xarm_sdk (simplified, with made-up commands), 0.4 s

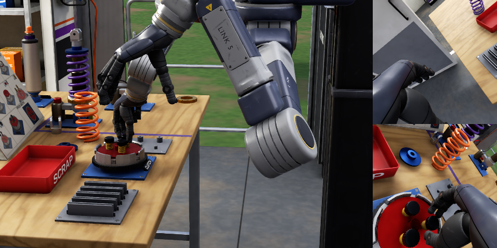R 464 -136 87, 0 0 -100, 57 -82 0, 30, tips 13 24 124, 24 68 125, 6 70 125, -10 41 61, -21 39 56. L 305 370 328, 0 0 -100, -100 0 0, 96, tips 15 12 123, 21 -106 124, 4 -106 125, -13 -107 122, -28 -104 102. Base. Camera 61 1433 603, 14 -95 -29, -99 -15 -1
right.set_servo_cartesian([464.2, -136.2, 87.3, 179.8, 0.0, 34.5])
right.set_gripper_position(262)
right.move_thumb(12.9, 24.4, 123.8)
right.move_index(24.4, 68.3, 125.1)
right.move_middle(5.9, 69.5, 124.9)
right.move_ring(-10.0, 40.6, 61.1)
right.move_little(-21.4, 39.5, 55.5)
left.set_servo_cartesian([304.9, 369.8, 327.8, 179.8, -0.2, -90.0])
left.set_gripper_position(850)
left.move_thumb(15.0, 12.0, 123.1)
left.move_index(21.1, -105.7, 124.2)
left.move_middle(4.0, -106.2, 125.3)
left.move_ring(-12.5, -106.9, 121.5)
left.move_little(-28.1, -104.4, 102.2)
base.move(0.0, 0.0, 0.0)

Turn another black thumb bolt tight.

right.set_servo_cartesian([462.8, -137.1, 87.4, 179.9, 0.2, 68.9])
right.set_gripper_position(143)
right.move_thumb(15.3, 28.1, 124.0)
right.move_index(23.7, 65.9, 125.1)
right.move_middle(6.1, 66.8, 125.1)
right.move_ring(-10.0, 40.6, 66.1)
right.move_little(-21.4, 39.5, 59.5)
left.set_servo_cartesian([304.7, 369.1, 328.2, 179.9, -0.1, -90.0])
base.move(-0.1, -0.1, 0.0)
